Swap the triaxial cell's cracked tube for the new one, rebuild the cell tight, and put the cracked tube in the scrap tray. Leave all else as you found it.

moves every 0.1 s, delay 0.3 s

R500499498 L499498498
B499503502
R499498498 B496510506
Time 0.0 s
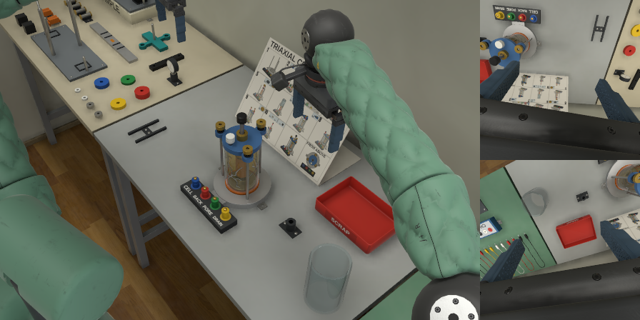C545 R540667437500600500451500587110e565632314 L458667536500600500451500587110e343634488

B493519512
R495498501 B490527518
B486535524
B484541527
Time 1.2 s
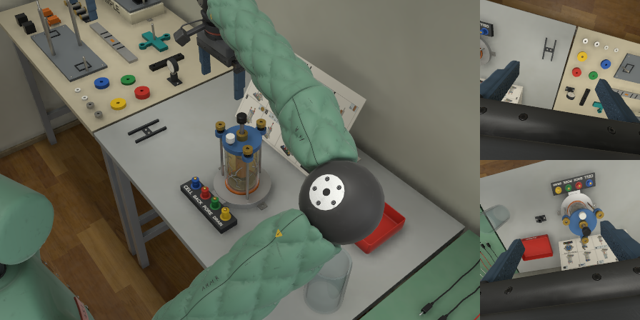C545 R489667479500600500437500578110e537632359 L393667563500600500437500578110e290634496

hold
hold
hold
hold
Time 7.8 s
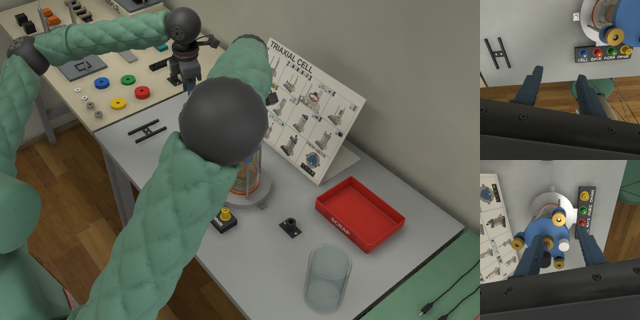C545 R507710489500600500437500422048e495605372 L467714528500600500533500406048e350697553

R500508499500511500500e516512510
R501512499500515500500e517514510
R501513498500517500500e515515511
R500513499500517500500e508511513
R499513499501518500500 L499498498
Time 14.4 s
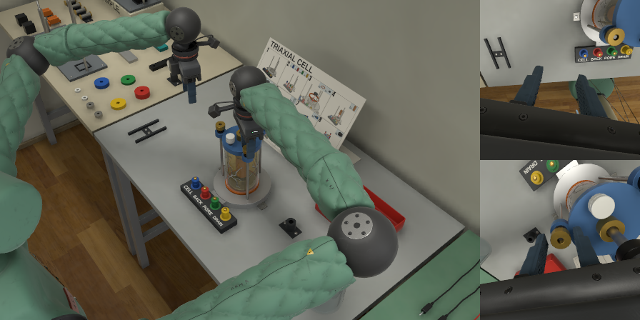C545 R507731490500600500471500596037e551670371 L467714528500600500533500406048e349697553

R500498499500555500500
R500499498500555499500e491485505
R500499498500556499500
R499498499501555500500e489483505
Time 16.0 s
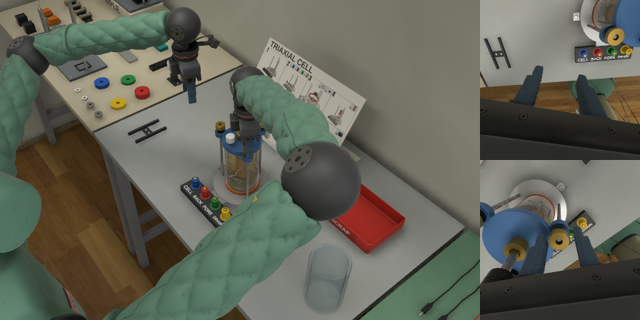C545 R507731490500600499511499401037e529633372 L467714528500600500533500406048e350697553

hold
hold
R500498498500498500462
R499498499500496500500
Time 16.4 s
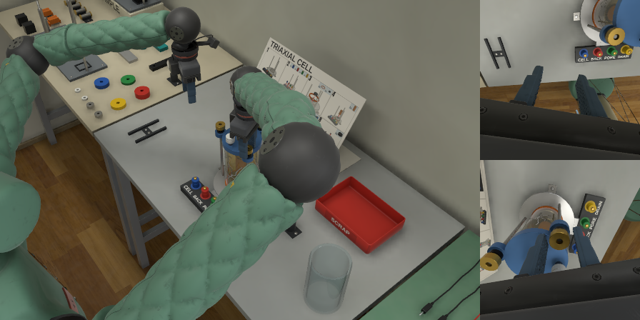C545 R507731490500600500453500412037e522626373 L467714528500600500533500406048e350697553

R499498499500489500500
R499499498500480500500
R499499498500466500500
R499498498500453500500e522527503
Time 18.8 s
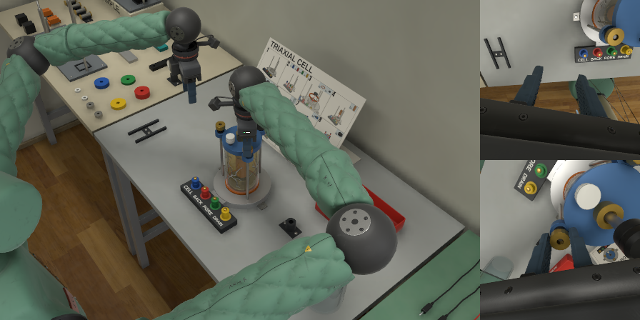C545 R507731490500600500492500600026e551669371 L467714528500600500533500406048e350697553

R501498498500446500500e502518509
R501498498500449500500
R501498498500469500500
R501498498500488500500
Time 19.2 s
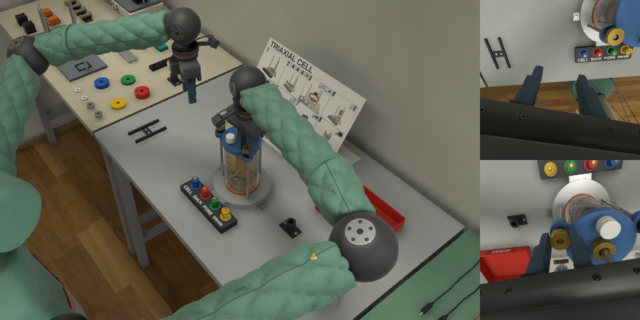C545 R507731490500600500424500565026e553676372 L467714528500600500533500406048e350697553

hold
hold
R501498499500501500511
R501498499500504500500
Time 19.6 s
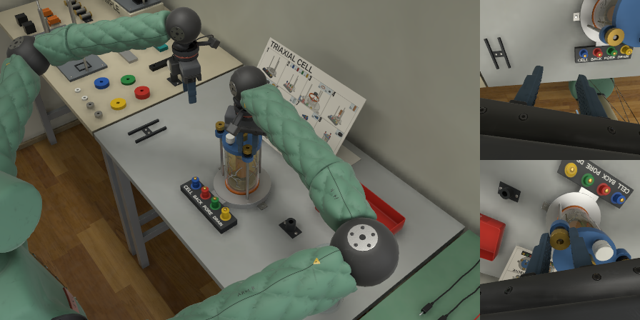C545 R507731490500600500402500522026e554680372 L467714528500600500533500406048e350697553

R501498499500511499500
R500499498500520500500
R499499498500534500500e497494503
R500498499500547500500
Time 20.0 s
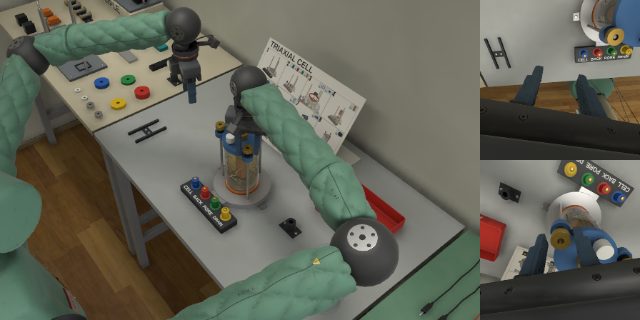C545 R507731490500600500403500524038e554679372 L467714528500600500533500406048e350697553

R499498499500553500500e495488503
R499499498500554500500
R500498498501554499500
R500499498500553500500e494489504
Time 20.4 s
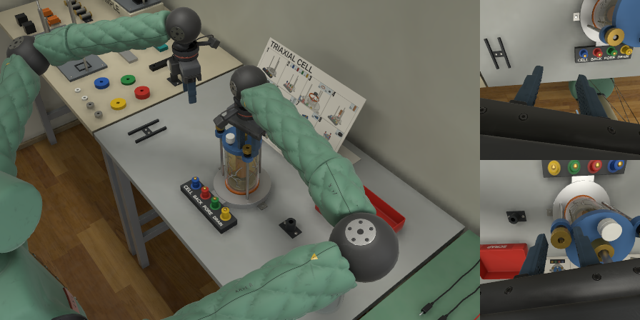C545 R507731490500600499432500573037e553675372 L467714528500600500533500406048e349697553

R500498499500553500500
R500498499500554500500
R500498498501554500500e493488504
R500499498501555500500
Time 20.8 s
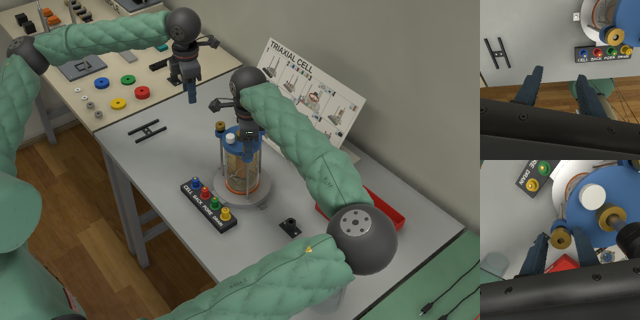C545 R507731490500600499506501600037e551669371 L467714528500600500533500406048e349697553

R500497498500553499500
R500498499500553500500e491485506
R500498499500553500500
R500499498500555500500
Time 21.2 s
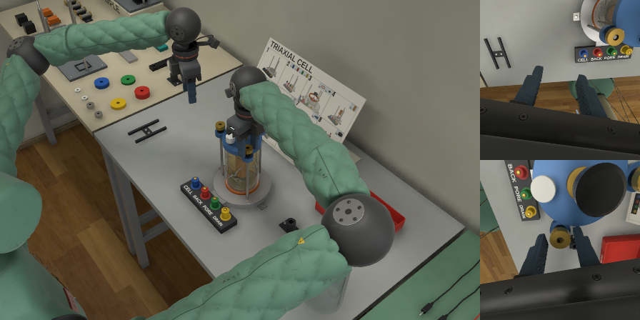C545 R507731490500600500570500571037e548661370 L467714528500600500533500406048e350697553

R499499498500554500500e488484506
R500498499500554499500
R500497499500553499500
R499498499501554500500e485482507
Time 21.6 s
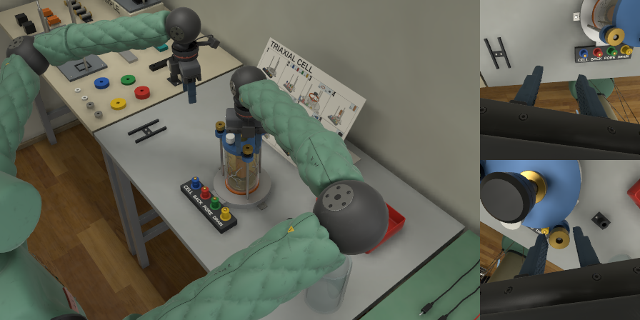C545 R507731490500600499599500489037e544653370 L467714528500600500533500406048e349697553

R500499498501555500500
R500498498500553500500
R500498498500554500500
R500498499500550500500e480482511
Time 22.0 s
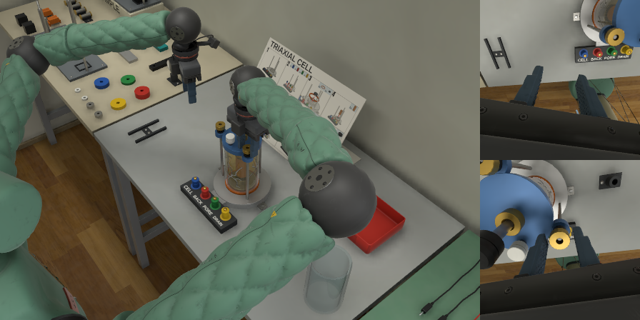C545 R507731490500600500561500421037e537643371 L467714528500600500533500406048e350697553

R500498498500531500500
hold
R501499498500502500500
hold
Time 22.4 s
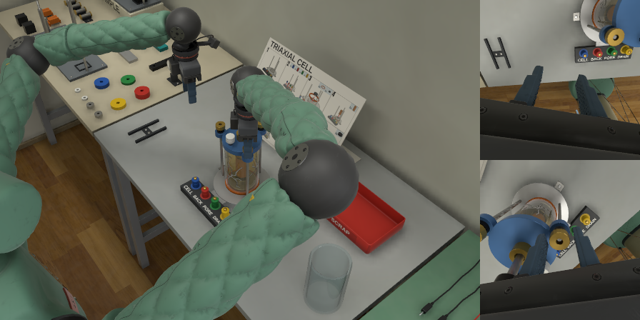C545 R507731490500600500496500400037e529633372 L467714528500600500533500406048e350697553

hold
hold
hold
R499499499
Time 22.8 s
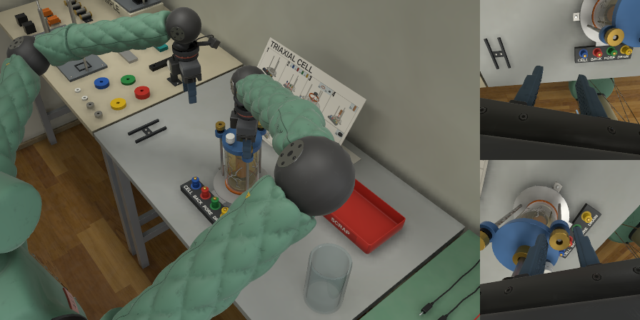C545 R507731490500600500486500401037e527631372 L467714528500600500533500406048e350697553

R499499499
hold
hold
R500498498500498500462
R500498498500496500500
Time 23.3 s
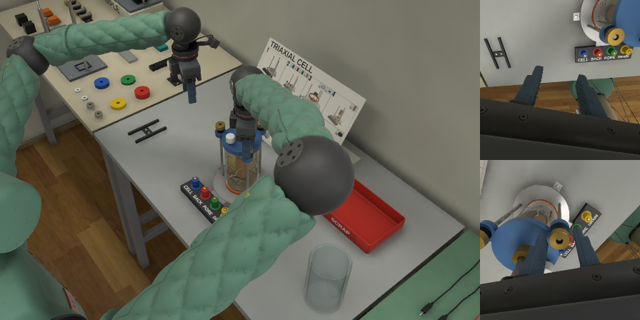C545 R507731490500600500487500401037e527631372 L467714528500600500533500406048e350697553

R500498499500489500500
R499499498500480500500
R499499498500465500500
R499499498500453500500
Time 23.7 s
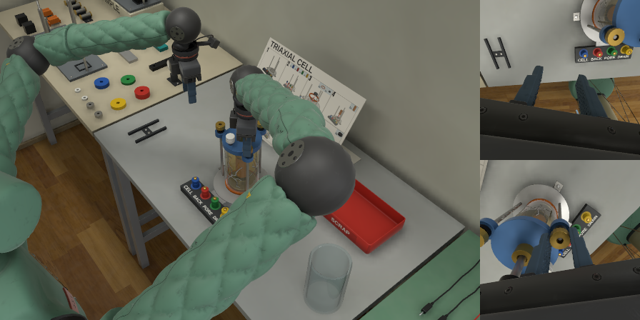C545 R507731490500600500490500401027e528632372 L467714528500600500533500406048e350697553

R499498498500447500500e520529505
R499498498500445500500
R499498498500445500500
R499498498500446500500e515529506
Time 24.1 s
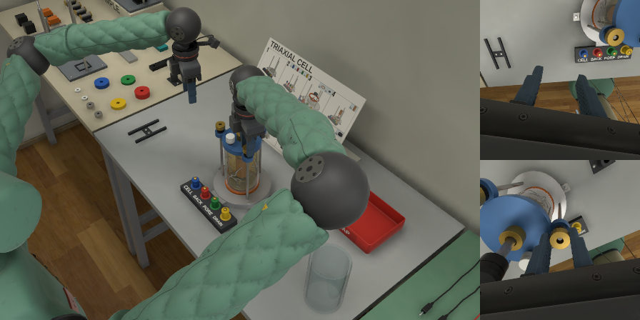C545 R507731490500600500546500411027e534639371 L467714528500600500533500406048e350697553

R499498498500445500500
R499498498500446500500e512526507
R499498498500446501500
R499498498499445500500
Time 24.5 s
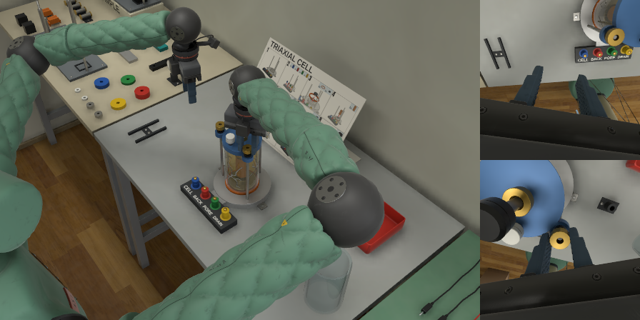C545 R507731490501600500596500474027e541649370 L467714528500600500533500406048e349697553

R499498498499446500500e509525508
R499498498500445501500
R499498498500445501500e508523507
R500498498499446501500
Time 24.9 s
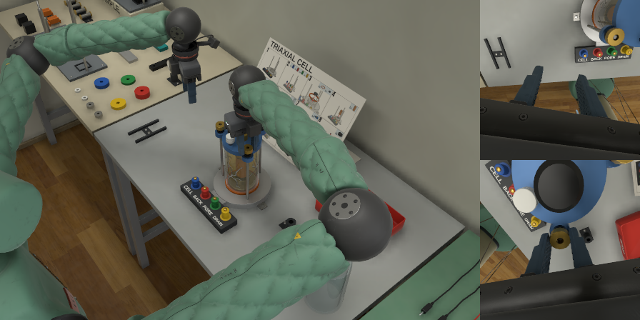C545 R507731490501600500586499551027e546658370 L467714528500600500533500406048e349697553

R499498498499446500500
R499498498500445500500e505522508
R499498498499445501500
R499498498499446500500e504520508
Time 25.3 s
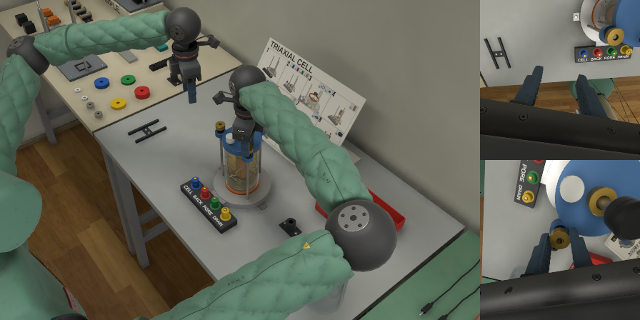C545 R507731490500600500520500598027e550666371 L467714528500600500533500406048e349697553

R499498498500447500500
R499498498499445500500e503518508
R500498498499445500500
R499498498500449500500
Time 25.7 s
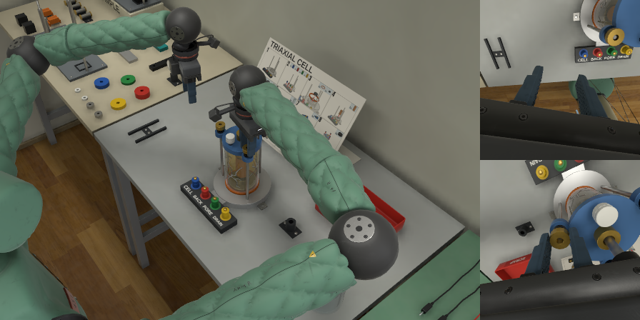C545 R507731490500600500443500582027e552673372 L467714528500600500533500406048e349697553

R499498498500467500500e501512506
R499498498499488500500
hold
hold
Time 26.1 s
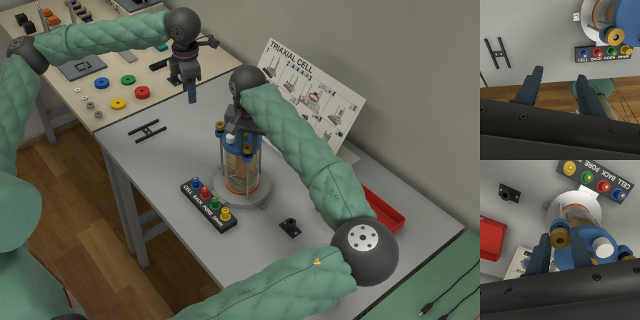C545 R507731490500600500402500521027e554680372 L467714528500600500533500406048e349697553

R500498498500502500510
R500498498500504500500
R500498498500511500500
R499498498500521500500
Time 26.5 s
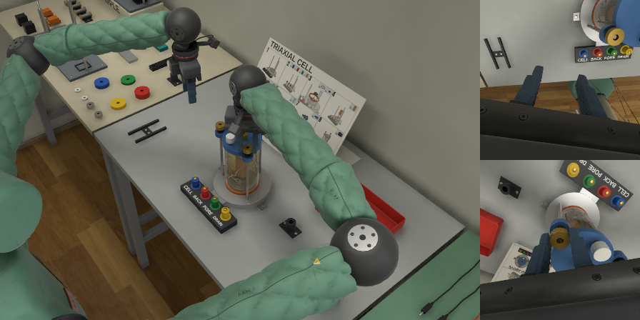C545 R507731490500600500401500516027e554680373 L467714528500600500533500406048e349697553

R499498498500535500500e496494505
R499498498500547500500
R499498498500552500500e495490504
R500498498500555500500
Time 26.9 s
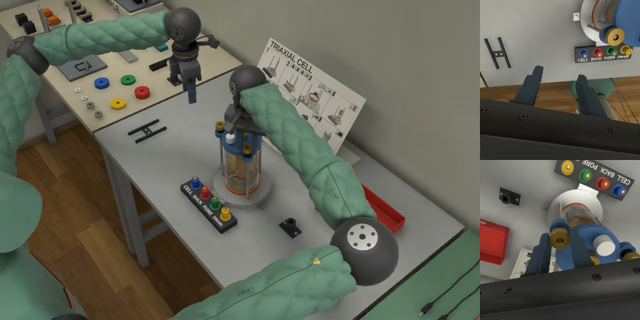C545 R507731490500600500408500538027e554679372 L467714528500600500533500406048e349697553

R500499499500555500500e495488503
R500499499500554500500
R500498498500554500500
R500498498501554500500e494488503
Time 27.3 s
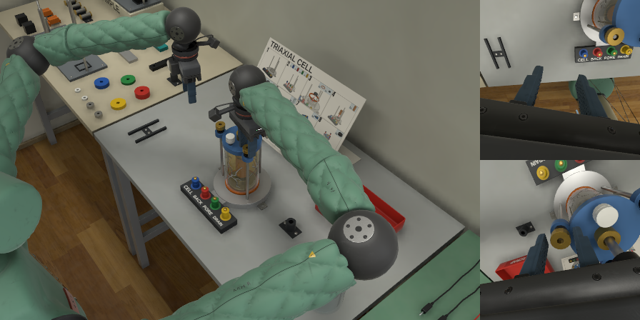C545 R507730490500600500460500592037e552673372 L467714528500600500533500406048e350697553

R500499498500553500500
R500498499500554500500e492486505
R500499499500554500500
R500498499501554500500
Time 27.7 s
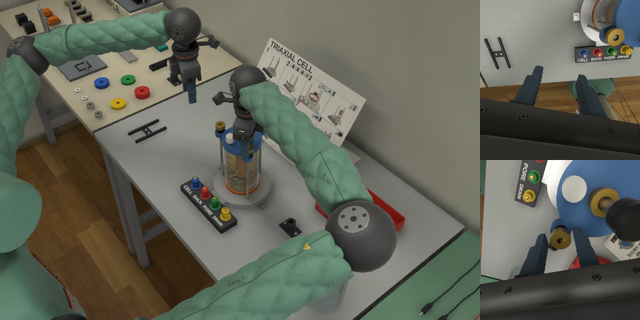C545 R507731490500600500538500592037e550666371 L467714528500600500533500406048e349697553

R500498498500554499500e490485505
R499498498500553500500
R499498499500553500500e488483506
R500499498500553500500
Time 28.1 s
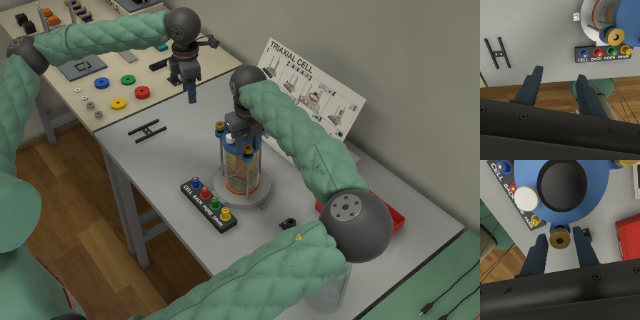C545 R507731490500600500593500536037e547659371 L467714528500600500533500406048e349697553

R500497498500553499500
R500498498500554499500
R500498499501553500500e485482508
R500499499501554500500
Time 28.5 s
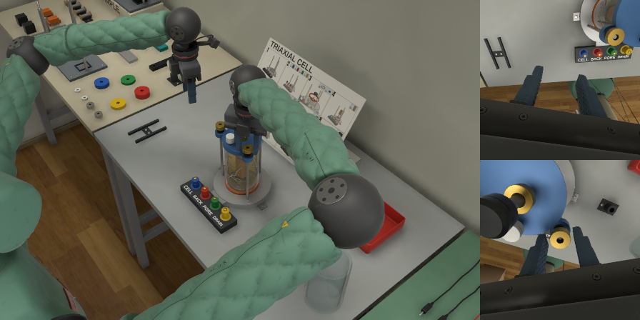C545 R507731490500600499591500459037e541650370 L467714528500600500533500406048e350697553

R500498498500554500500
R499499498500550500500
R500498499500531500500e487490510
hold
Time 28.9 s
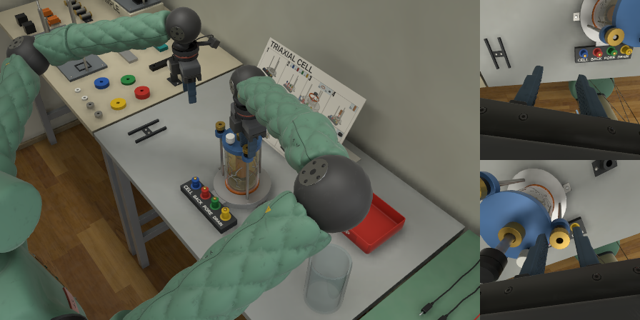C545 R507731490500600500544500410037e535640371 L467714528500600500533500406048e350697553

hold
R500499498500500500500
hold
hold
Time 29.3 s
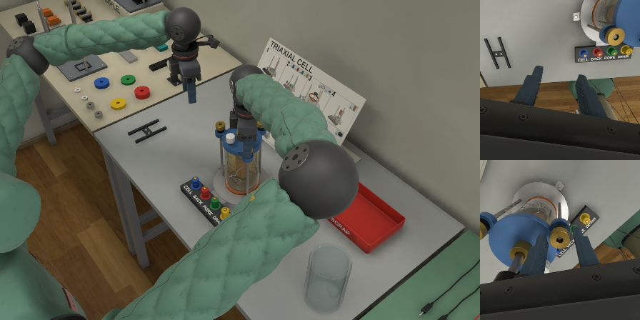C545 R507731490500600500497500400037e529633372 L467714528500600500533500406048e350697553

R499498498500498500463
R500498498500496500500
R500499499500489500500
R500499498500480500500
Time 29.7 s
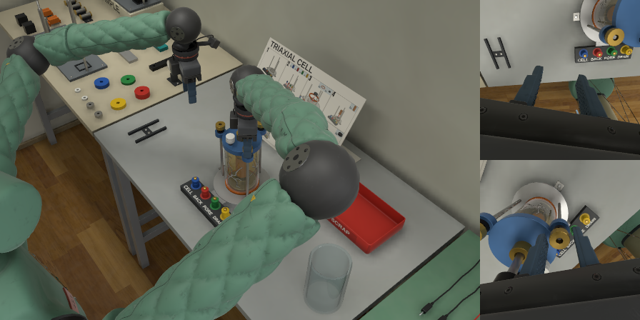C545 R507731490500600500497500400037e529633372 L467714528500600500533500406048e350697553

R500499498500466500500
R500499498500454500500
R500499498500448500500e518529505
R500499498500446500500
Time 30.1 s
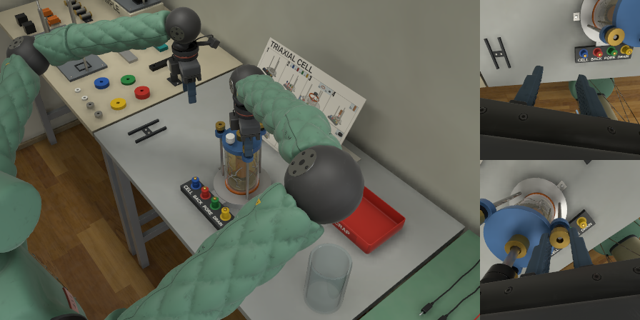C545 R507730490500600500520500402026e531636371 L467714528500600500533500406048e350697553

R500499498500447500500
R500499498500446500500e515528506
R500499499500447501500
R500499499500448501500e512526507
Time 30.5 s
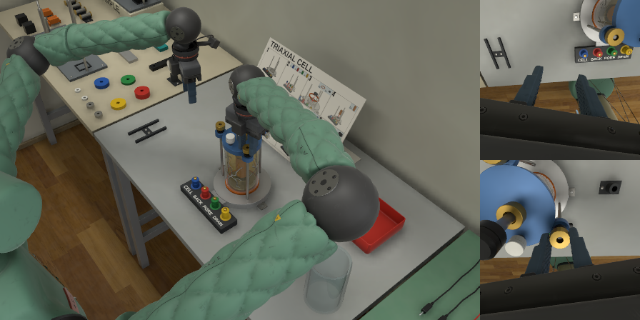C545 R507730490500600500576499435026e539645370 L467714528500600500533500406048e350697553

R499498499500447500500
R499498499500446500500
R499498499500446501500e509525507
R499497498500446501500
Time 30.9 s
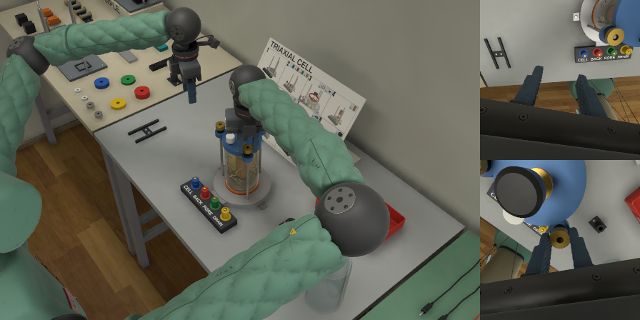C545 R507730490500600500598500519026e544655370 L467714528500600500533500406048e350697553

R499497498500446501500
R499497498500447501500e506521507
R499496498500446501500
R499496498500446501500
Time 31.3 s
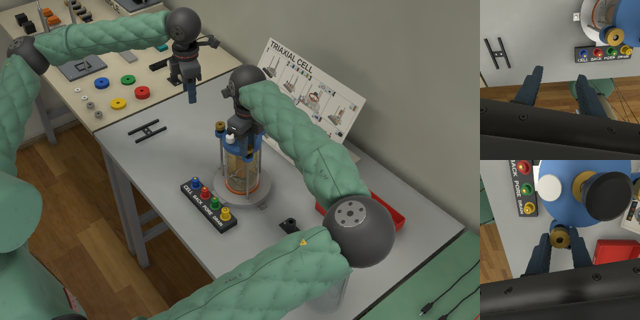C545 R507730490501600500554500584026e548663371 L467714528500600500533500406048e350697553

R499495498500447501500e505520507
R499495498499446500500e503517508
R499495498499446500500e502517510
R499494498500447500500e503518508
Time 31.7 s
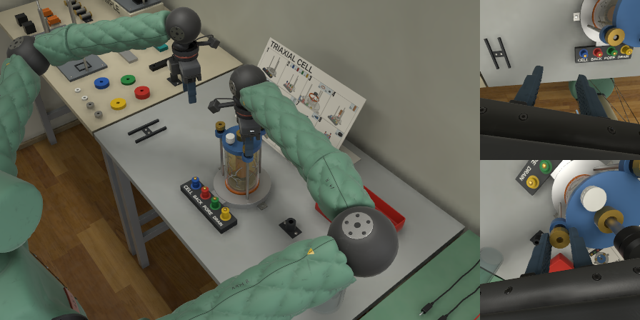C545 R507730490500600500488500599026e551671371 L467714528500600500533500406048e349697553

R499494497500447500500e502516508
R499494497499450500500e502516507
R499494497499468500500e500511508
R499497498499488500500
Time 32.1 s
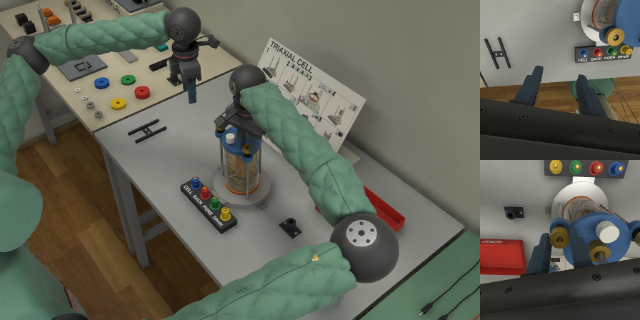C545 R507730490500600500420500561026e553677372 L467714528500600500533500406048e349697553

hold
R499499498500500501500
hold
R499498498
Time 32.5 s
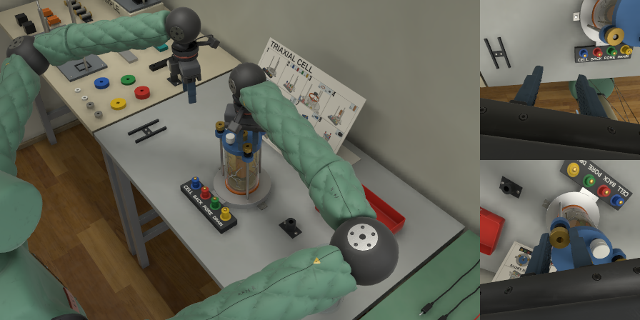C545 R507729490501600500401501516026e554679373 L467714528500600500533500406048e349697553

R499491498
R500483498 L501498498
R504475499500502500500 L505497494e508497500
R509474502500503500500 L512496490500501500500e513489499
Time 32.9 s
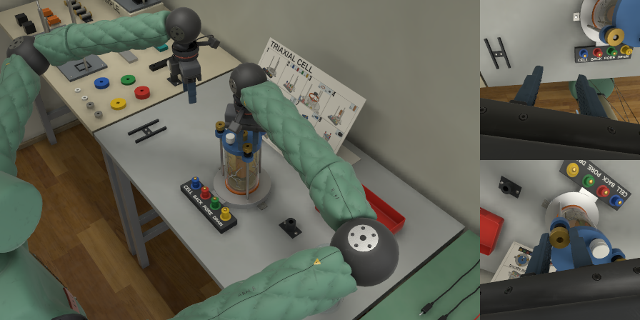C545 R507729490500600500401500516026e554680372 L467714528500600500533500406048e349697553

R517484505500504500500 L523495484500502500500e525486498
R524501507500504500500 L531496479500502500500
R532517510500503500500 L536500476500503500500
R537527512500503500500 L535505477500503499500
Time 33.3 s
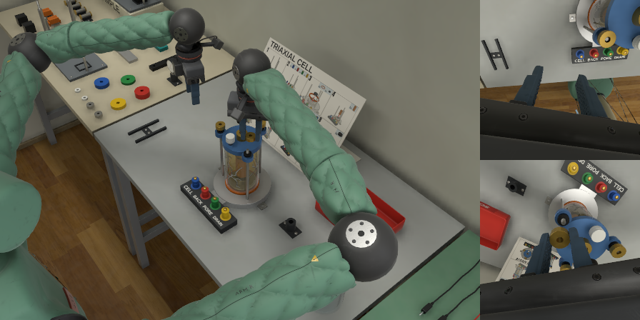C545 R509719491500600500402500519026e553676372 L470714526500600500532500405048e352694552

R537532513500503499500e502520509 L526515481500503499500e530506498
R534532512501503499500e502520509 L516525487501502500500e519510500
R530535510501503499500e502523509 L507528493501502500500e510515502
R528539509501504500500 L503527496e506517502
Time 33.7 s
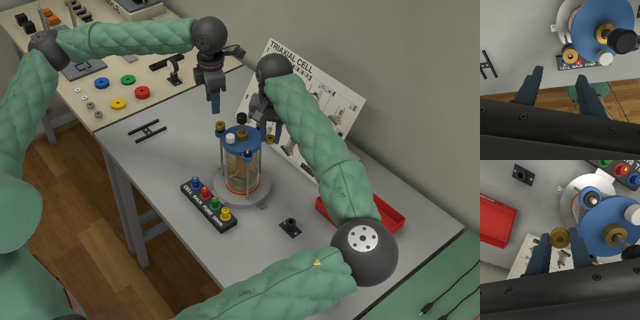C545 R522726495499600499403499523026e554681373 L484715517500600499529499404048e366692551

R524544507500504500500 L500522498e502515502
R520546506500504500500 L500515498e503510501
R514548503500503499500 L500506498
R508549501501503499500 L500501498
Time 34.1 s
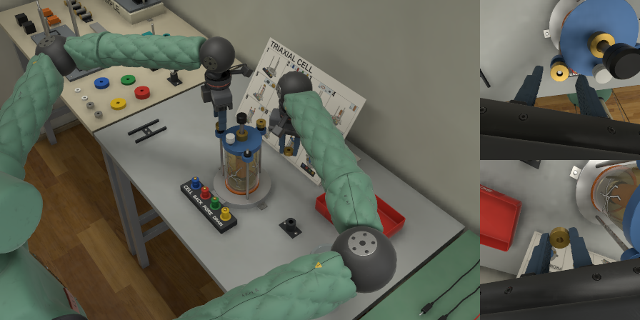C545 R537745501500600500404500529026e555688375 L488728514500600500526500404048e370696551

R503548500501503500500
R501545499500502500500
R500535499
R500525498
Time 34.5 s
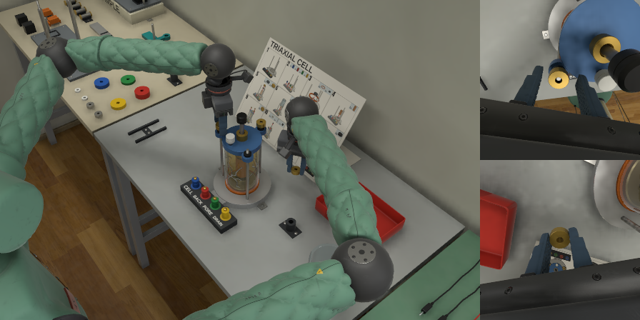C545 R542766502500600500406500533026e556699376 L488731514500600500526500404048e370698552

R500516499
R500510498e498509505
R500505498e497505507
hold
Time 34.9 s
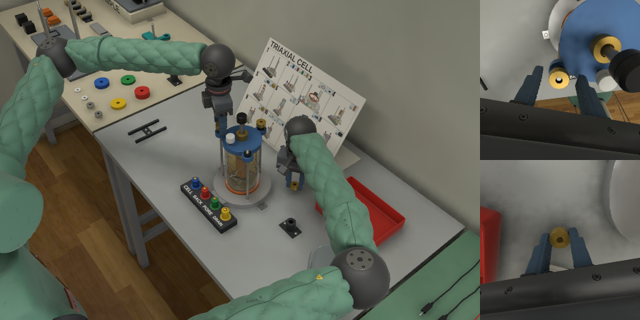C545 R543781502500600499406500534026e557708377 L488731514500600500526500404048e370698552

hold
hold
hold
hold
